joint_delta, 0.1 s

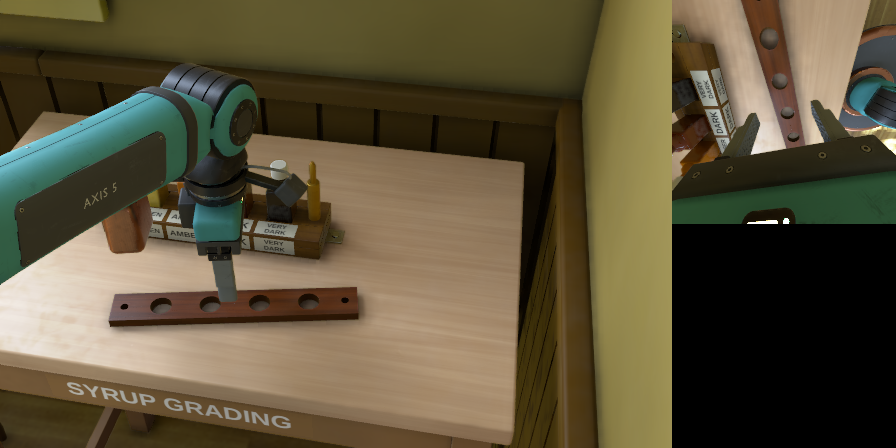R joints 16 -15 118 0 76 -119, 481 -124 78, 0 0 -100, -98 -22 0, 73. Camera -159 -390 761, 72 15 -67, 19 -98 -1

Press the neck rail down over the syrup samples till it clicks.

R500502505500493500500
